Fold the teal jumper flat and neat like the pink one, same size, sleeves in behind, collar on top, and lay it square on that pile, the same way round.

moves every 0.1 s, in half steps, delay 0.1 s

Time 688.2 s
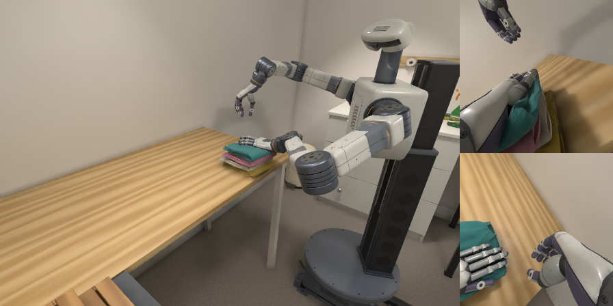C525 R521582546512599490402513515022t515528625i521565625m504565626r487566622l472567609e592543612 L533624517469590532564544437031t558397574i527357597m504345599r482355598l460377585e560581404

L499512498t497499500i501501500m500502503
hold
Li501501501m500501502l501500500
Li500501502
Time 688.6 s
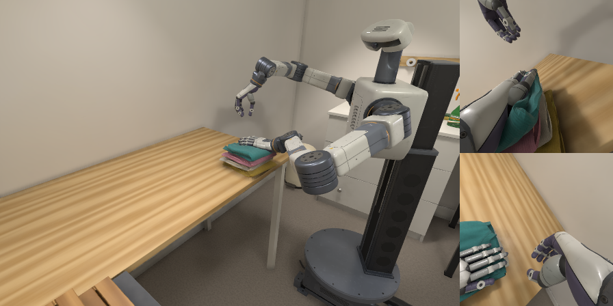C525 R521582546512599490402513515022t515528625i521565625m504565626r487566622l472567609e592543612 L533624517470590531564544437029t554396574i527357596m504346601r482355597l460377585e560581404

Lt501501500
Li500501503
hold
Lt502501501
hold
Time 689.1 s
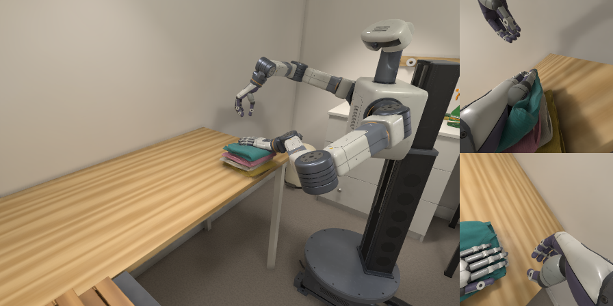C525 R521582546512599490402513515022t515528625i521565625m504565626r487566622l472567609e592543612 L533624517470590531564544437030t556396575i527356597m504347602r482355597l460377585e560581404

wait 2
Li500502502r500501500
hold
Li499502502
hold
L500508500
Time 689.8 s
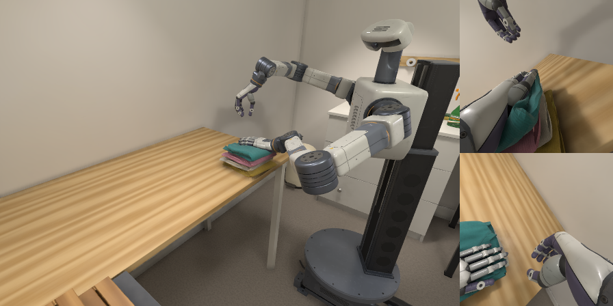C525 R521582546512599490402513515022t515528625i521565625m504565626r487566622l472567609e592543612 L533624517470590531564544437030t556396575i527357597m504347602r483356597l460377585e560581404

L500496500r499501501l499500500
L499482498
L499468498498500501500t500499499r500500501
L498462497i501500500
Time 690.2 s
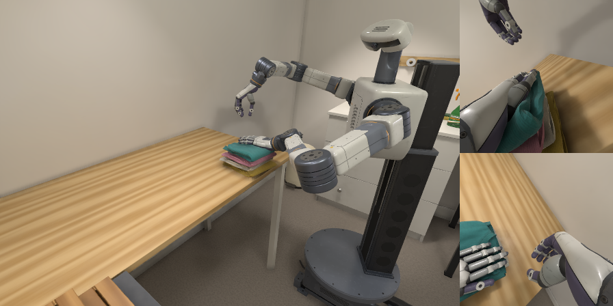C525 R521582546512599490402513515022t515528625i521565625m504565626r487566622l472567609e592543612 L533621517470590530564543437029t556397575i526358599m504347602r482356598l460377585e559578403

L497464495499500503500t499499500i501498499r501499500
L494472487501498502500t500500501i500498498l501500500
L490478473501498502500t501501500
L487484458501498502500t501500500e522476461
